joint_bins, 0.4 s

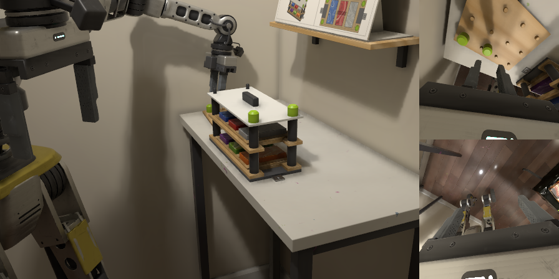R joints 114 56 -93 122 -69 97 -114, 348 -205 295, 0 0 -100, 0 -100 0, 110. L joints 74 99 -98 66 -74 80 -162, 208 658 88, -11 -16 -98, 82 -58 0, 32. Torso joints 452. Base. Camera 701 -591 465, -36 86 -37, 93 37 -5

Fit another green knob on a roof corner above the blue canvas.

128 128 128 128 128 128 128 255 120 118 113 113 143 112 117 74 128 128 128 128
